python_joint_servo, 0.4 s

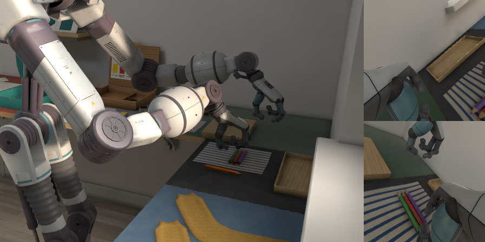R joints 45 14 -64 93 14 -71 46, 632 142 52, 1 0 -100, 94 34 1, 12, tips 24 35 133, 26 81 135, 9 55 93. L joints 34 29 -13 85 41 -70 -13, 760 322 116, 0 1 -100, -93 38 0, 14, tips 24 -34 133, 26 -83 135, 8 -54 93. Torso joints 569. Base. Camera 648 -1209 622, -14 93 -33, 99 16 3
right.servo_j([0.790, 0.253, -1.124, 1.624, 0.250, -1.236, 0.802])
right.gripper.move(0.012)
right.move_thumb(0.024, 0.035, 0.133)
right.move_index(0.026, 0.081, 0.135)
right.move_middle(0.009, 0.055, 0.093)
left.servo_j([0.599, 0.503, -0.230, 1.480, 0.713, -1.227, -0.233])
left.gripper.move(0.014)
left.move_thumb(0.024, -0.034, 0.133)
left.move_index(0.026, -0.083, 0.135)
left.move_middle(0.008, -0.054, 0.093)
torso.move(0.569)
base.move(0.000, 0.000, 0.000)

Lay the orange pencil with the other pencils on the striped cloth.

right.servo_j([0.914, 0.454, -1.224, 1.630, 0.826, -0.914, 0.113])
left.servo_j([0.601, 0.504, -0.229, 1.482, 0.713, -1.228, -0.232])
left.gripper.move(0.015)
